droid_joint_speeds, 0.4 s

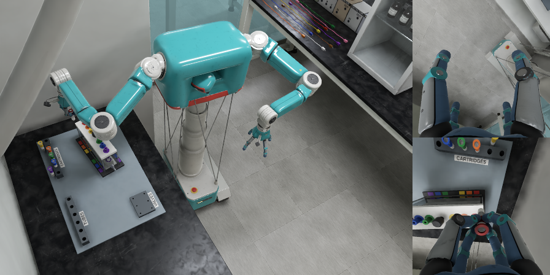R joints 55 57 120 118 100 102 -132, -54 -628 225, 0 0 -100, -83 55 0, 7, tips 0 -10 122, 11 0 122, 0 10 123, -10 0 122. L joints 67 43 -72 111 -104 87 -10, 394 138 152, 0 0 -100, 0 -100 0, 126, tips 0 73 123, 73 0 123, 0 -73 123, -73 0 123. Torso joints 508. Base. Camera 1141 -642 1483, -52 33 -79, 44 89 9

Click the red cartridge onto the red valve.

[0.44, 0.03, -0.11, 0.36, -0.21, -0.28, -0.32, 1.00, 0.000, 0.000, 0.000, 0.000, 0.000, 0.000, 0.000, 0.000, 0.000, 0.000, 0.000, 0.000, 0.00, 0.00, 0.00, 0.00, 0.01, 0.00, 0.00, 0.00, 0.000, 0.000, 0.000, 0.000, 0.000, 0.000, 0.000, 0.000, 0.000, 0.000, 0.000, 0.000, -0.003, 0.000, 0.000, 0.000]
